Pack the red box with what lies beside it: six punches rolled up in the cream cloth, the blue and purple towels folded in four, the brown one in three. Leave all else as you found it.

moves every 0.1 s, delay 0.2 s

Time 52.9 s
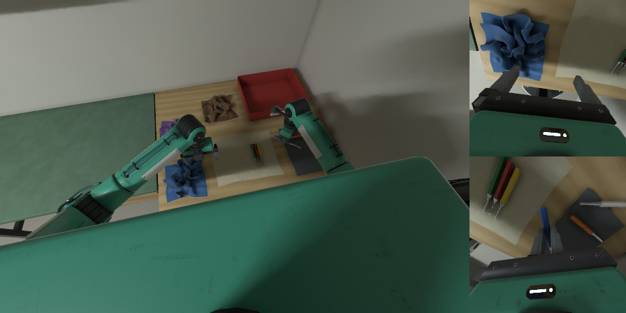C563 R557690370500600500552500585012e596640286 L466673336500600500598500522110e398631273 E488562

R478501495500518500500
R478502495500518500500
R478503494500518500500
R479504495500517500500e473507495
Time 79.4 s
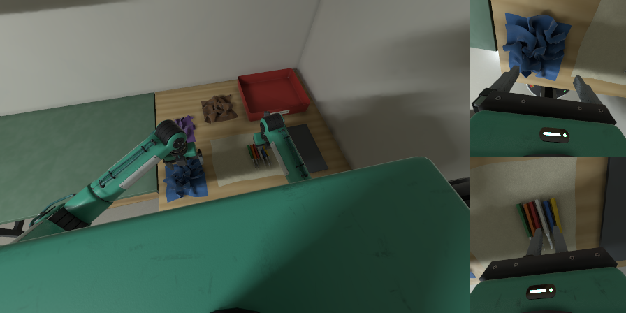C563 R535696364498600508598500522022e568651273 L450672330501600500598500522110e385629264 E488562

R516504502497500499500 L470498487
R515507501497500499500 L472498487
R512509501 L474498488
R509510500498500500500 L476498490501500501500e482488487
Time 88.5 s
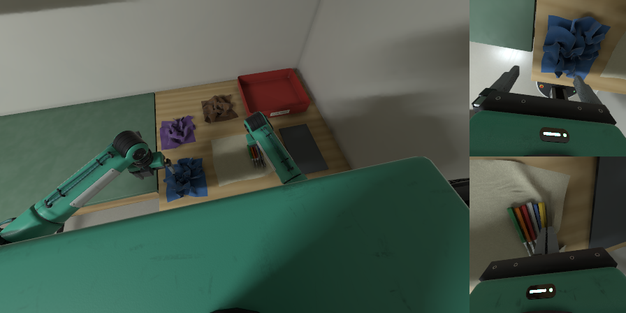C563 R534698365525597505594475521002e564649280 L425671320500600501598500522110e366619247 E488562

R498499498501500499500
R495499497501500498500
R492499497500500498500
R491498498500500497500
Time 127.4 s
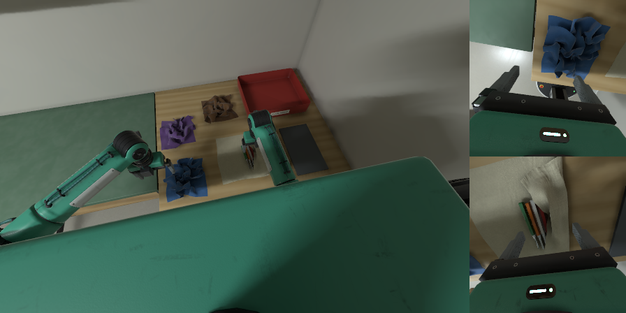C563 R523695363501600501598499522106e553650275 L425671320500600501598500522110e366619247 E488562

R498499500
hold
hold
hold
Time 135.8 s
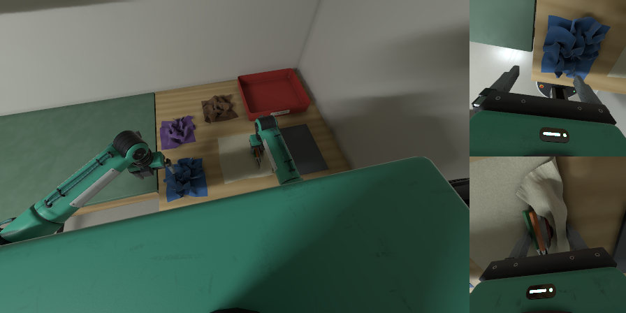C563 R531708366500600500598500522070e557650277 L425671320500600501598500522110e366619247 E488562

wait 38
R501500499
R501501499
R501502499
hold
R501502500
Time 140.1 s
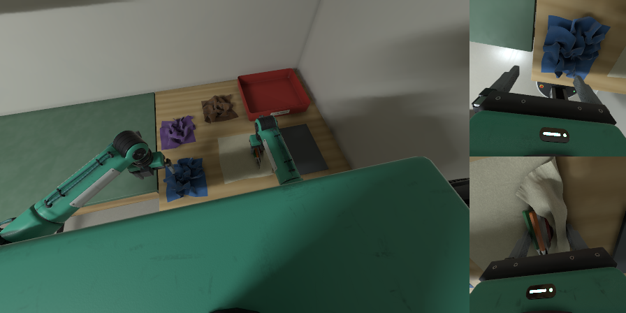C563 R531708366500600500598500522070e557650277 L425671320500600501598500522110e366619247 E488562

hold
R501502499
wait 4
R501500499
R501499499
R501498499
R501497499
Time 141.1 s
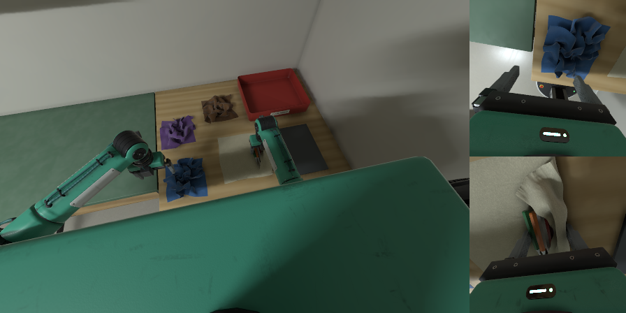C563 R531708366500600500598500522070e557650277 L425671320500600501598500522110e366619247 E488562

hold
R501496500
R501495500
R500495500
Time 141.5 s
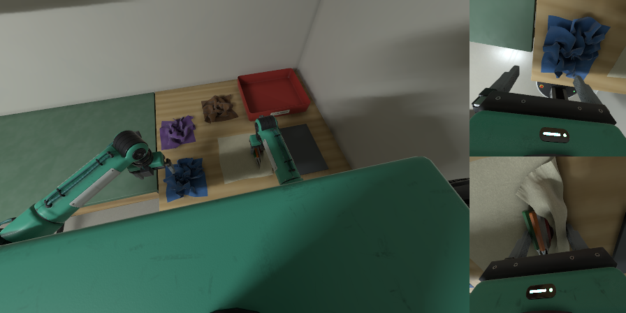C563 R531708366500600500598500522070e557650277 L425670320500600501598500522110e366619247 E488562

R500495499
R500496499500500500509
R501497499
R501498499
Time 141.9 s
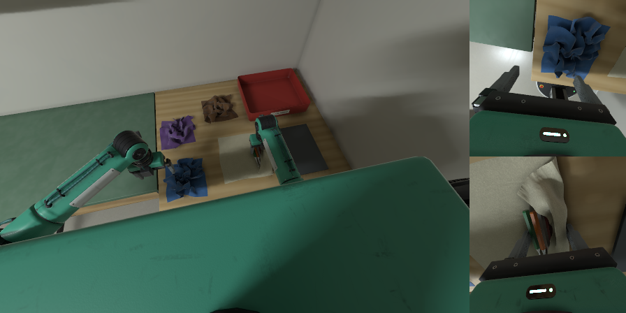C563 R531706366500600500598500522070e557650277 L425670320500600501598500522110e366619247 E488562

hold
hold
hold
hold
hold
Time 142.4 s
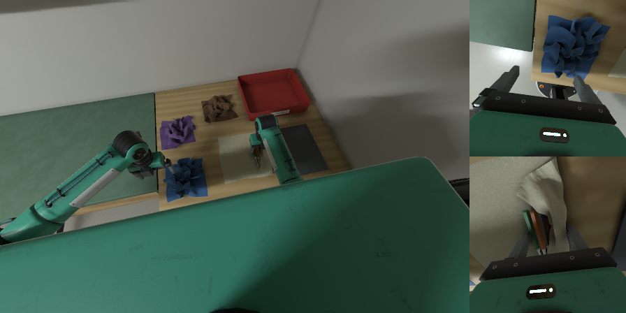C563 R531706366500600500598500522070e557650277 L425671320500600500598500522110e366619247 E488562

hold
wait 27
R501498500500500500504
hold
R501498499500500500504
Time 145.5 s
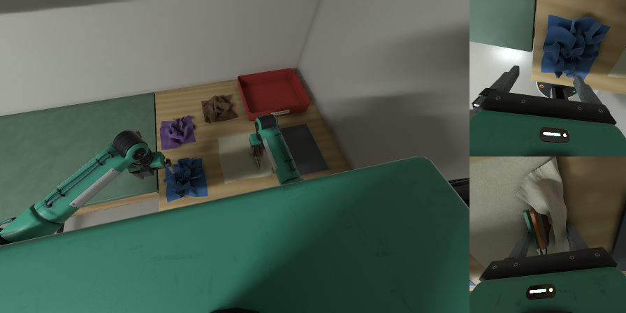C563 R531706366500600500598500522070e557650277 L425671320500600501598500522110e366619247 E488562

hold
R500499499500500500494
hold
R500499499501500500496
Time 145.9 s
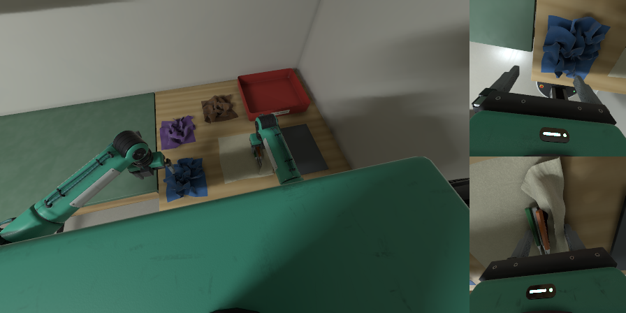C563 R531706366500600500598500522064e557650277 L425671320500600501598500522110e366619247 E488562

hold
R501501499500500500500
R501501499500500500494
hold
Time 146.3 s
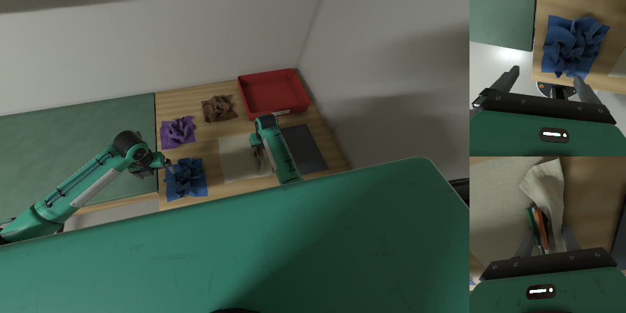C563 R531705366500600501598500522054e557650277 L425671320500600501598500522110e366619247 E488562

hold
R501501500500500500496
hold
R501502499
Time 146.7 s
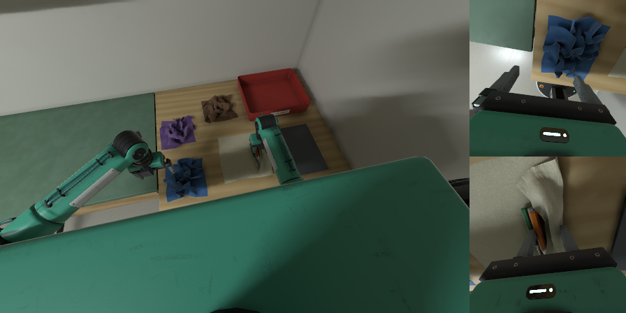C563 R531705366500600500598500522048e557650277 L425671320500600501598500522110e366619247 E488562

hold
hold
hold
R501499499500500500506
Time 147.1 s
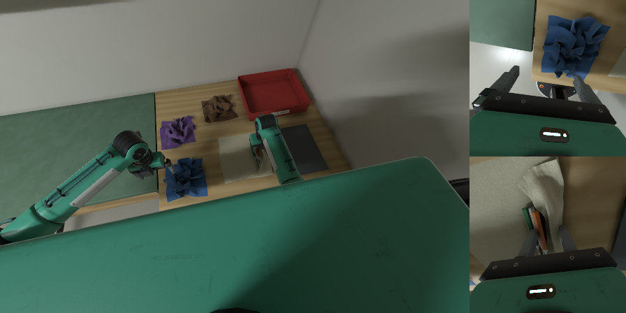C563 R531705366500600500598500522044e557650277 L425671320500600501598500522110e366619247 E488562

R501497499500500500521
R501496500
R500496499500500500519
hold
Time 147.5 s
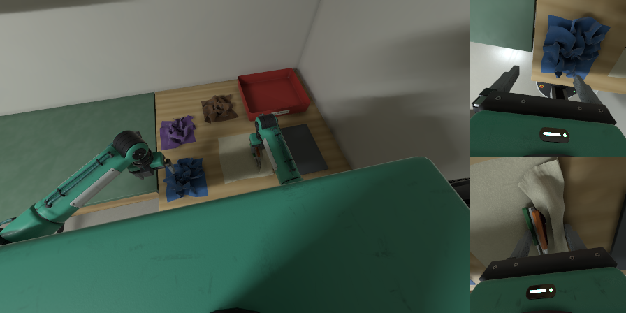C563 R531705366500600500598500522065e557650277 L425671320500600500598500522110e366619247 E488562

R499499499
R500502499
R500504500
R501505500
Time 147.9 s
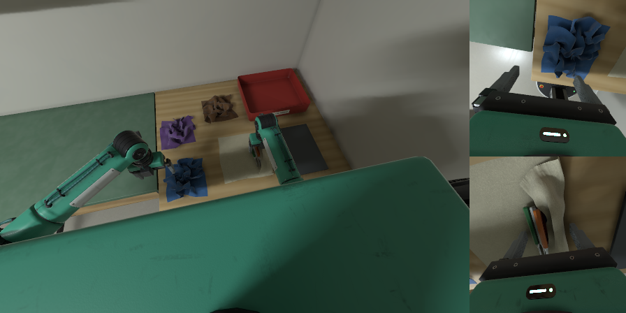C563 R531704366500600500598500522084e557650277 L425670320500600501598500522110e366619247 E488562

R501505499
R501505499
R501503499500500500494
R501501500
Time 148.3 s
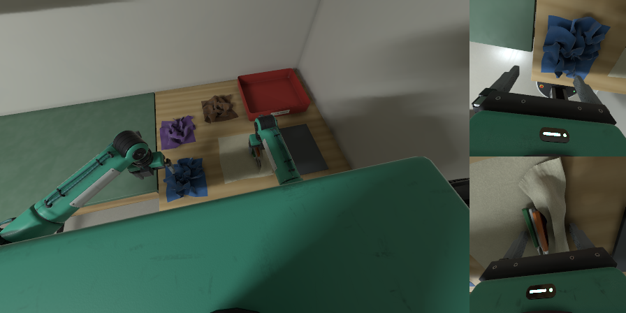C563 R531707366500600500598500522084e557650277 L425671320500600501598500522110e366619247 E488562

R502500500500500500493
R504499500
R505499500500500500493
R505499500
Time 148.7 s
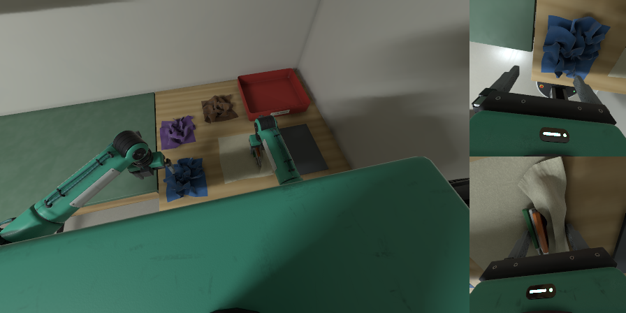C563 R531708366500600500598500522072e557650277 L425671320500600501598500522110e366619247 E488562

R504500500500500500494
R505500500
R505499500500500500492
R505500500
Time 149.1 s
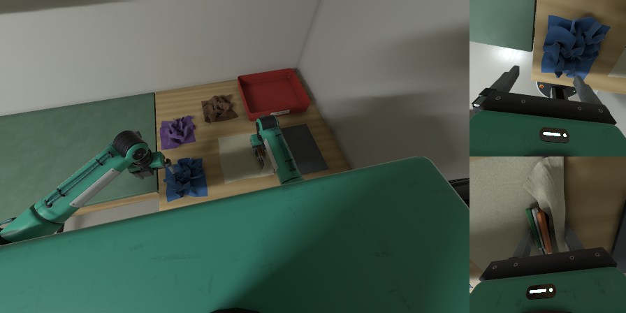C563 R532708367500600500598500522060e558650277 L425670320500600501598500522110e366619247 E488562

R504500500500500500494
R505499500
R505499500501500500493
R505499500
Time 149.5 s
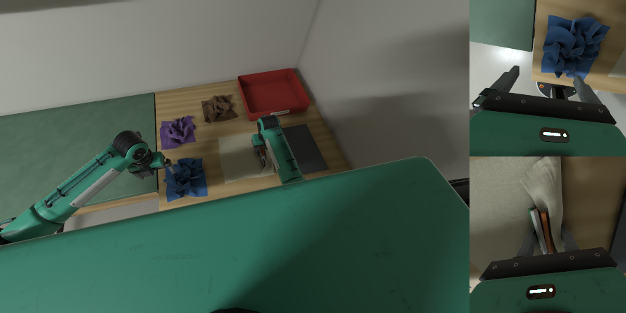C563 R534708367500600500598500522048e559650277 L425671320500600501598500522110e366619247 E488562

R504499500
R503499500
hold
hold
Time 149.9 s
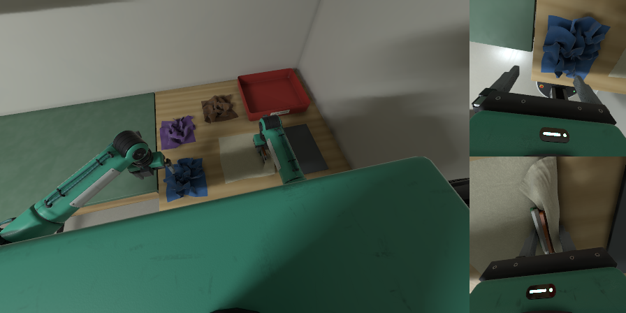C563 R536708367500600500598500522042e560650277 L425670320500600501598500522110e366619247 E488562

R501499500500500500503
hold
R500499499500500500508
hold
hold
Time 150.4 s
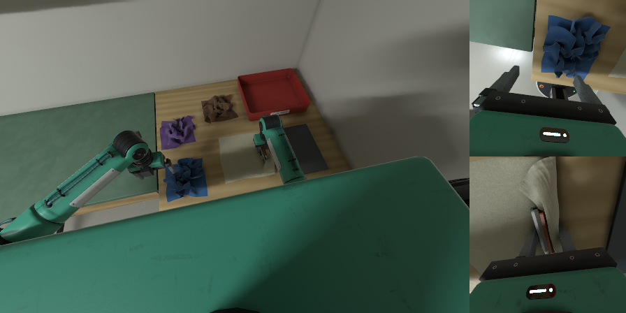C563 R536708367500600500598500522042e560650277 L425670320500600501598500522110e366619247 E488562

hold
hold
hold
R500500499500500500505
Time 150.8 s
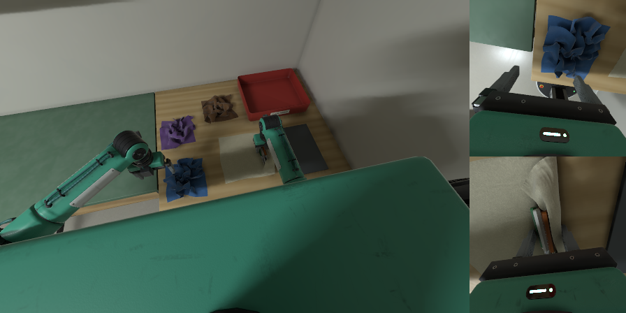C563 R536708367500600500598500522050e560650277 L425670320500600501598500522110e366619247 E488562

R499500499
R499499499500500501506
hold
R500499499500500500500
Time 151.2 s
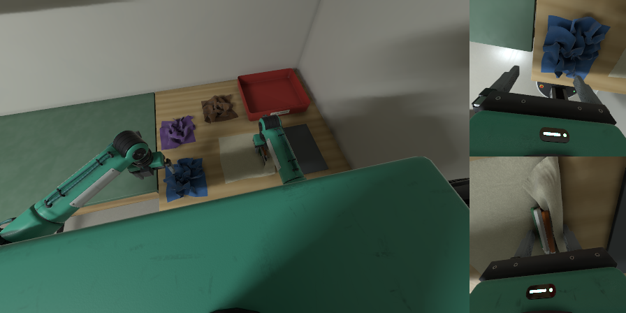C563 R535708367500600500598500522061e560650277 L425670320500600501598500522110e366619247 E488562

hold
R500496499
R500492499
R500486499
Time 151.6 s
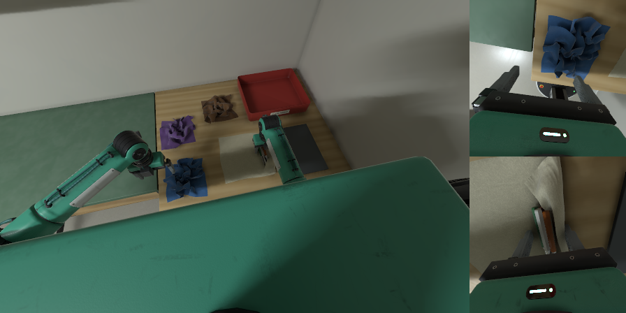C563 R535708367500600500598500522061e560650277 L425670320500600501598500522110e366619247 E488562

R499482498
R498480496
R497479494
R495477492
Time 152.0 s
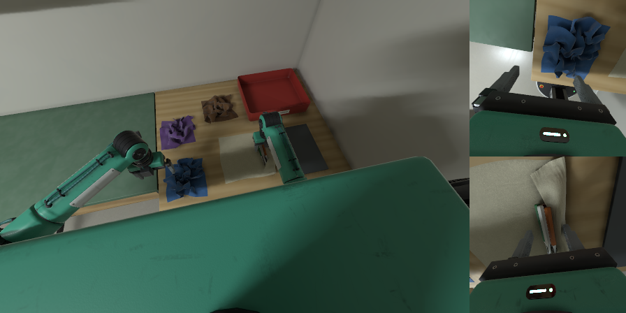C563 R534702367500600500598500522061e560650277 L425671320500600501598500522110e366619247 E488562

R493477490
R491480488
R489483486
R488485485
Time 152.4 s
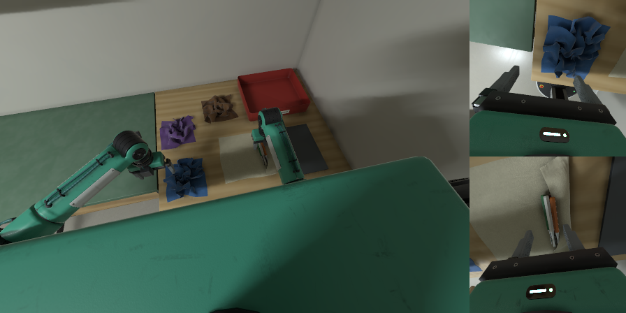C563 R532692363500600500598500522061e559650275 L425671320500600500598500522110e366619247 E488562

R489488486
R490491487
R492494489
R495496492
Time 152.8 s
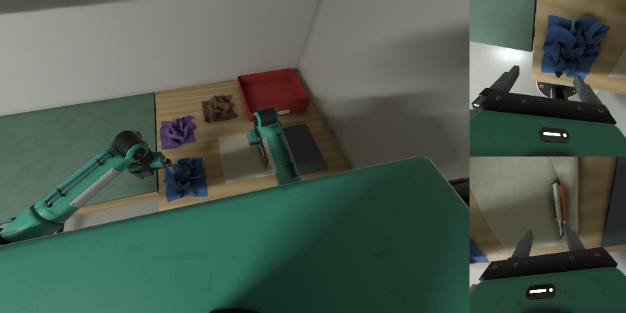C563 R527687357500600500598500522061e557651272 L425671320500600501598500522110e366619247 E488562

R498498496
hold
hold
B500500499
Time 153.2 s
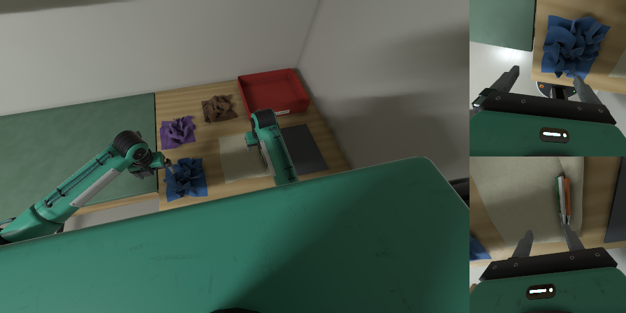C563 R525685355500600500598500522061e555651270 L425671320500600501598500522110e366619247 E488562

B502499492
B504498480
B507496465
B509494452
B512492441
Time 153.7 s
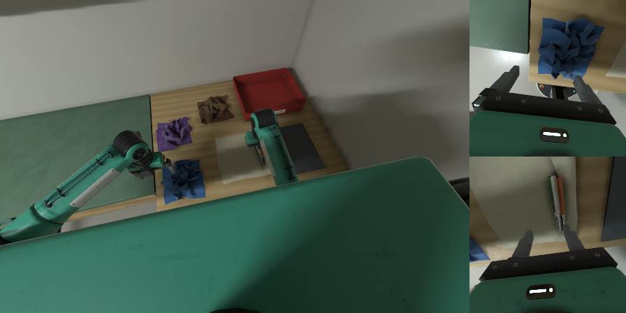C563 R525685355500600500598500522061e555652271 L425671320500600501598500522110e367619246 E488562

B513491432
B514491427
B514490426
B514490427
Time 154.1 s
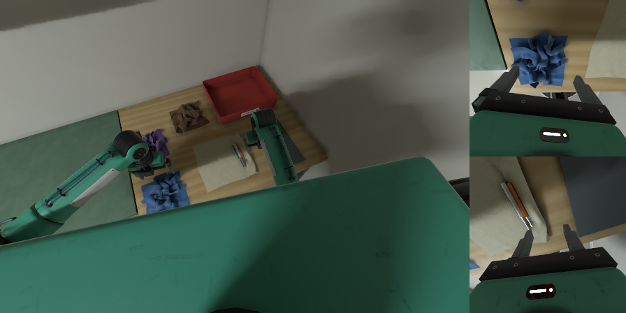C563 R525686355500600500598500522061e554651270 L425671320500600500598500522110e366619242 E488562

B513491432
B512493440
B510494451
B507496465
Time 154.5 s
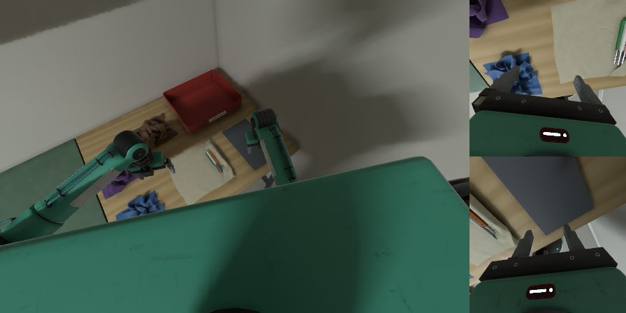C563 R525686355500600500598500522061e554651270 L425671320500600500598500522110e365619243 E488562

B504498479
hold
hold
hold
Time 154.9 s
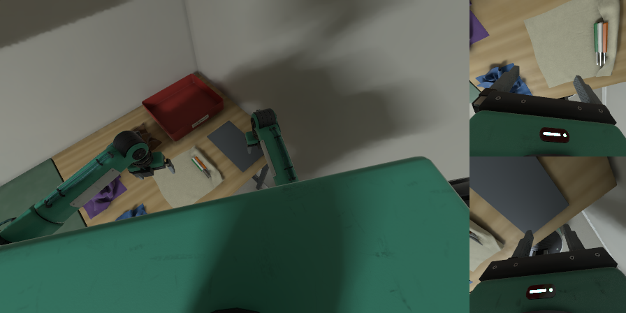C563 R525686355499600500598500522061e555651269 L425670320500600500598500522110e366619246 E488562

hold
hold
hold
hold
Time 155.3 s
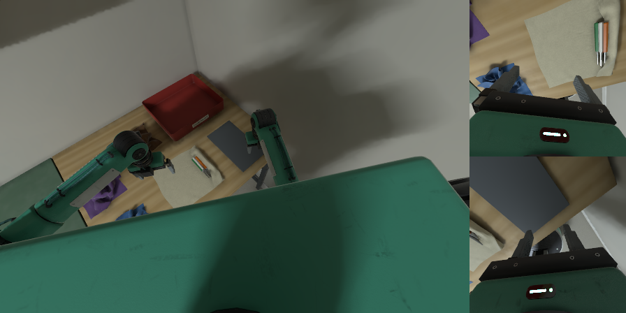C563 R525685355500600500598500522061e555652270 L425671320500600501598500522110e366619247 E488562

hold
hold
R501499499e499503503 L501498499e500503502
Re499508504 Le499507503
Re498512505 Le498510504
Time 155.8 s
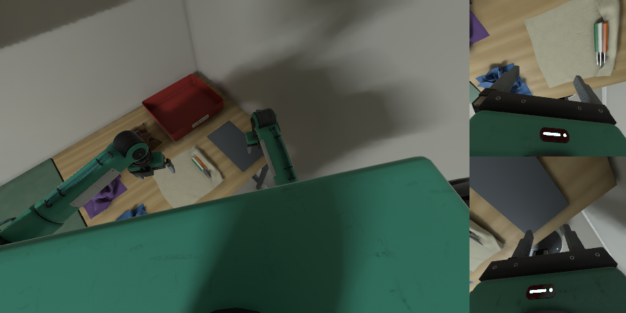C563 R525685355500600500598500522061e555652270 L425670320500600501598500522110e366619247 E488562

Re498515506 Le498512505
Re498516507 Le498514505
Re498517508 Le498514505
Re498515507 L501499500e498513505
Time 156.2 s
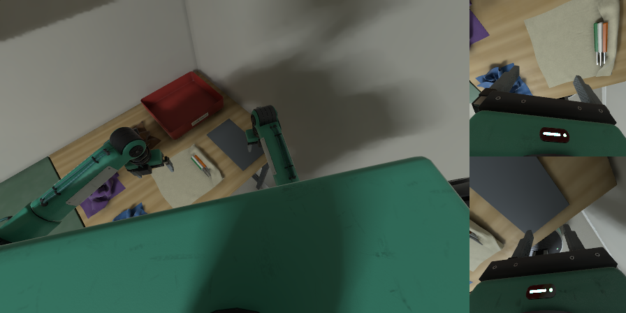C563 R525681355500600500598500522061e555651271 L425665320500600501598500522110e366618248 E488562

Re498513506 Le499511505
Re498509505 L501500499e500509504
hold
hold
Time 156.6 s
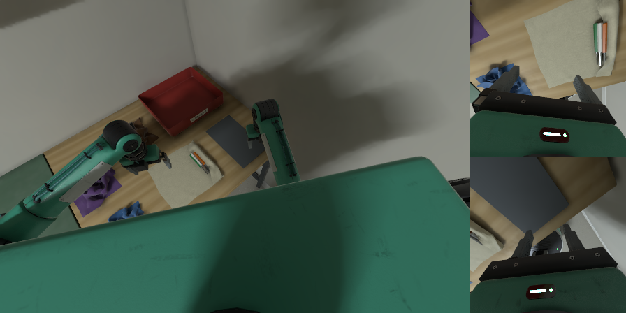C563 R525673355500600500598500522061e554651273 L425658320500600501598500522110e365616250 E488562

hold
hold
E503500
E522500
E552499
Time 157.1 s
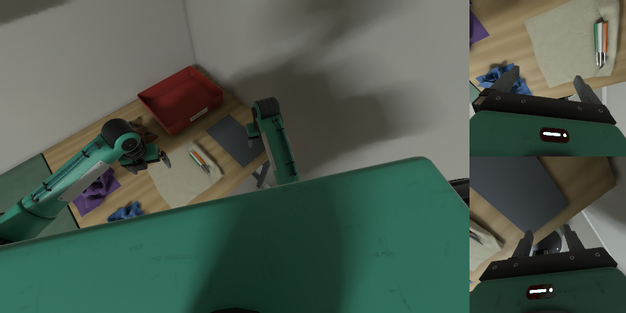C563 R525672355500600500598500522061e554651274 L425657320500600500598500522110e365616250 E488562

E583499
E600499
E596499
E571499
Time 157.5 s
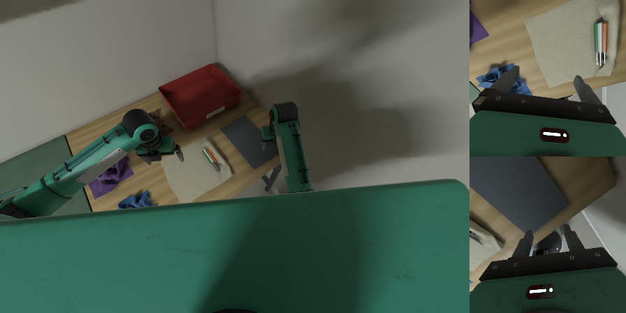C563 R545672349500600500600500505061e560651264 L440657331500600501600500505110e369616273 E497562

hold
hold
hold
hold
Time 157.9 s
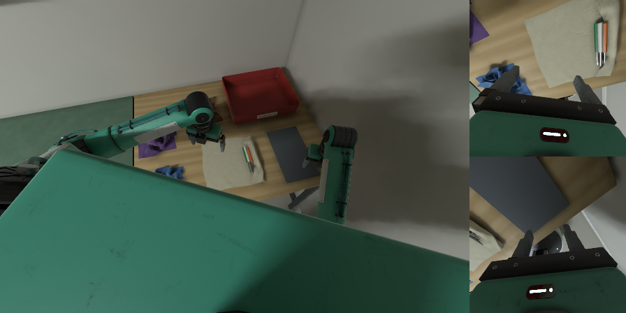C562 R580672328500600500596500471061e566651242 L476657346500600501596500471110e389616314 E517562

hold
hold
R499500499500500500497 L500499500500500500495
R494499498500499500497 L499500503500498500500
R487499498500498500500 L497501506500496500490
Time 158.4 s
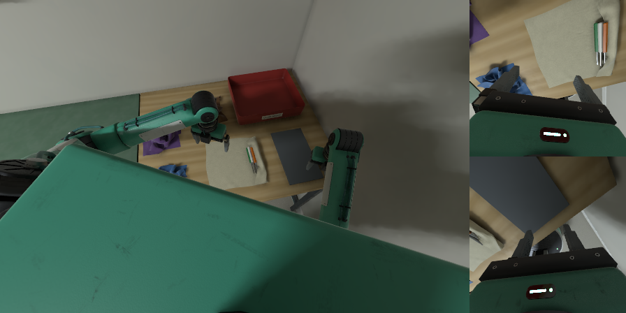C562 R582672326500600500595500470060e566651241 L478657346500600501595500469110e391616316 E518562

R482499497500497500500 L496503509500495500500
R479499496500497500500 L495505511500495500491
R476498496500497500500 L494507512500494500500
R473498497500496500496 L494509513500493500490
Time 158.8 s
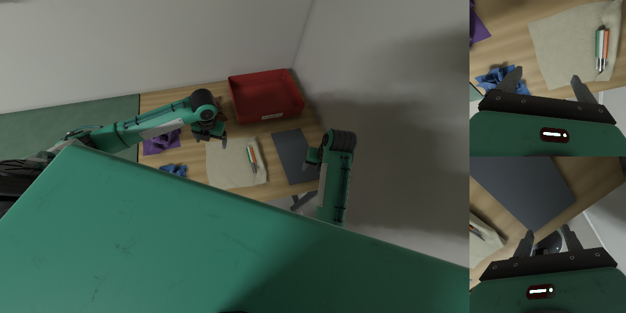C562 R576672325500600500596500473058e564651240 L477659350500600500597500475090e390616316 E518562

R471498496500496500500e477501498 L494511513501492500500
R469499495500496500500e472500498 L495514513501491500490
R467499495500495500500e475499497 L495516512500491500500
R466498496501495500496e482499496 L495517511500491500489
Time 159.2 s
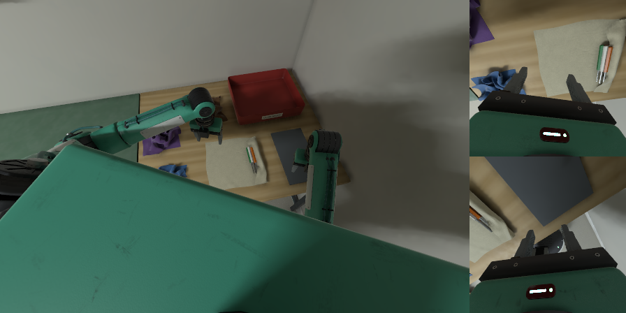C562 R564671324500600500597500478054e557651239 L474663356500600500599500486071e390616315 E518562

R465499495500495501500 L496518509500491500500
R464499495500495501497e491499497 L498519507501491500490
R462500495500495500500e496500498 L498520505501491500500
R461500495500494500500e501500499 L498520503500492500492
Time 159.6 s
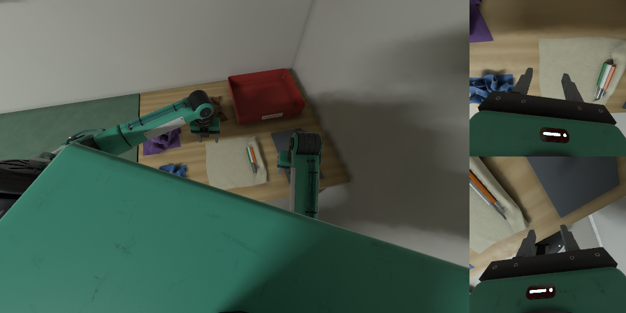C562 R549671322500600500599500485047e548651236 L472671361500600500600500499050e391618314 E518562

R460501495500494500500e502500501 L499519502500492500500
R461501495500495500495e504500504 L500517502500493500493
R461501495500495501500e498500504 L500516501500493501500
R461501495500494501500e497499506 L500514500501494500495
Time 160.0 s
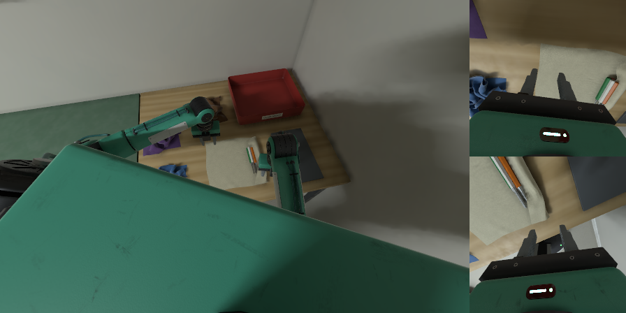C562 R532672321501600500600499493042e548651236 L471680362500600500599500511034e393621312 E518562

R460502495500494501500e503498510 L500512499501495500500
R461503495500494500495e503498512 L500509499500496500500
R462504496500494500500e503498514 L501505499
R463505497500495501500e505497518
